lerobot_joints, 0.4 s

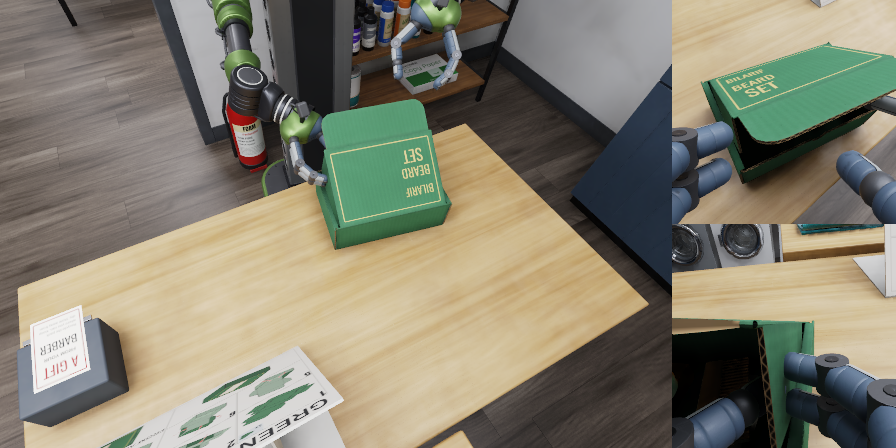R joints 3 -20 104 74 -55 19, 512 -126 943, 91 17 -38, 18 -98 0, 0, tips 0 -8 143, 12 7 145, -12 6 144. L joints 4 -17 134 62 -101 59, 424 86 1071, 60 -42 -68, -53 -84 5, 60, tips 0 39 145, 12 -37 146, -12 -38 146. Torso joints 723. Base. Camera 1004 -257 1517, -54 17 -82, 28 96 1
{"right_j1.pos": 2.8, "right_j2.pos": -20.3, "right_j3.pos": 104.4, "right_j4.pos": 73.7, "right_j5.pos": -55.3, "right_j6.pos": 19.1, "right_grip.pos": 0, "right_thumb_x.pos": 0.0, "right_thumb_y.pos": -7.7, "right_thumb_z.pos": 143.0, "right_index_x.pos": 11.5, "right_index_y.pos": 6.7, "right_index_z.pos": 144.5, "right_middle_x.pos": -11.5, "right_middle_y.pos": 6.4, "right_middle_z.pos": 143.8, "left_j1.pos": 4.1, "left_j2.pos": -16.7, "left_j3.pos": 134.3, "left_j4.pos": 62.1, "left_j5.pos": -100.5, "left_j6.pos": 59.3, "left_grip.pos": 47, "left_thumb_x.pos": 0.0, "left_thumb_y.pos": 39.3, "left_thumb_z.pos": 145.2, "left_index_x.pos": 11.5, "left_index_y.pos": -37.4, "left_index_z.pos": 146.5, "left_middle_x.pos": -11.5, "left_middle_y.pos": -37.6, "left_middle_z.pos": 146.4, "t1.pos": 722.8, "forward.pos": 0.0, "left.pos": 0.0, "turn_left.pos": 0.0}

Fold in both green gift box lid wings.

{"right_j1.pos": 2.8, "right_j2.pos": -20.3, "right_j3.pos": 104.4, "right_j4.pos": 73.3, "right_j5.pos": -55.7, "right_j6.pos": 19.6, "right_grip.pos": 0, "right_thumb_x.pos": 0.0, "right_thumb_y.pos": 14.6, "right_thumb_z.pos": 128.8, "right_index_x.pos": 11.5, "right_index_y.pos": -19.3, "right_index_z.pos": 130.1, "right_middle_x.pos": -11.5, "right_middle_y.pos": -6.1, "right_middle_z.pos": 137.2, "left_j1.pos": -6.0, "left_j2.pos": 6.0, "left_j3.pos": 113.1, "left_j4.pos": 59.9, "left_j5.pos": -100.8, "left_j6.pos": 90.2, "left_grip.pos": 48, "left_thumb_x.pos": 0.0, "left_thumb_y.pos": 39.7, "left_thumb_z.pos": 145.1, "left_index_x.pos": 11.5, "left_index_y.pos": -38.2, "left_index_z.pos": 146.2, "left_middle_x.pos": -11.5, "left_middle_y.pos": -38.4, "left_middle_z.pos": 145.9, "t1.pos": 722.7, "forward.pos": -0.1, "left.pos": -0.1, "turn_left.pos": 0.0}
